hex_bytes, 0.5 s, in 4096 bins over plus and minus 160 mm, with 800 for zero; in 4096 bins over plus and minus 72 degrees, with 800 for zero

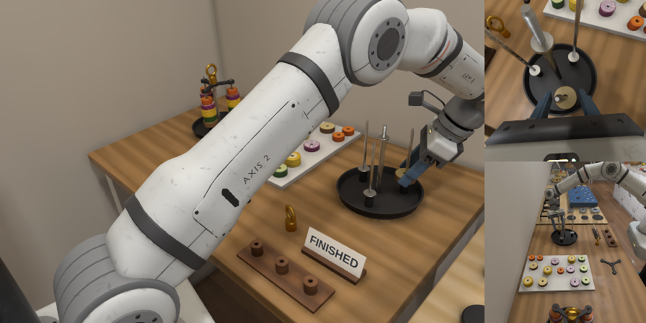R 303 472 661, -46 86 19, 39 1 92, 52. Base. Camera 1393, -6 52 85, 99 11 0

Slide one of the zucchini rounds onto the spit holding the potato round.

886803619800800800868800800800
